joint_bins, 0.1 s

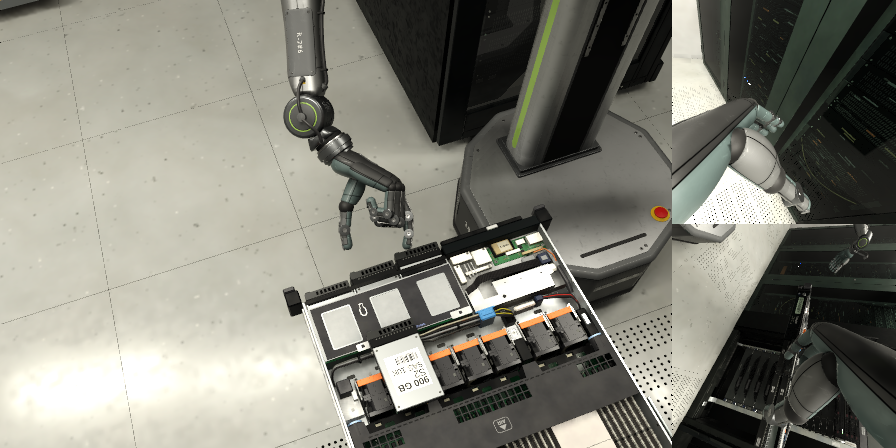R joints -46 59 90 -10 36 -15, 256 -658 749, 77 -28 -57, 34 94 0, 58, tips 18 4 148, 18 107 149, 7 52 88, -12 48 78, -26 46 71. L joints 7 10 119 -7 -72 92, 646 314 882, 69 -41 -60, -42 -90 14, 114, tips 18 13 147, 25 -124 148, 5 -124 149, -15 -125 145, -33 -123 122. Torso joints 747. Camera 781 -861 1741, -50 13 -86, 32 94 -5

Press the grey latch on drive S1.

130 129 122 128 133 129 129 128 128 128 128 128 128 128 128 128 128 128 128 128 128 128 128 128 128 128 128 128 255 128 128 128 128 128 128 128 128 128 128 128 128 128 128 128 128
